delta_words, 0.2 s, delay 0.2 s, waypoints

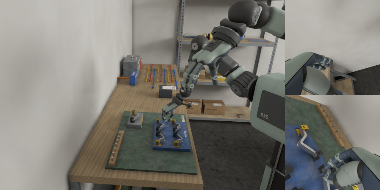R 158 647 1200, -2 100 -1, -98 -2 -18, 4, tips 13 31 104, 20 48 105, 5 48 105, -8 36 47. L 156 198 570, 0 100 0, 90 0 43, 81, tips 13 10 103, 18 -89 104, 3 -89 105, -11 -90 102. Base. Camera 1613, 1 38 93, 100 -2 0

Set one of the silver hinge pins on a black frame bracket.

R right 53 down 3 away 3 tipaway 0 close 4t501509497i499494498m500494497r500498502 L right 1 away 1 tipaway 0 B500500500
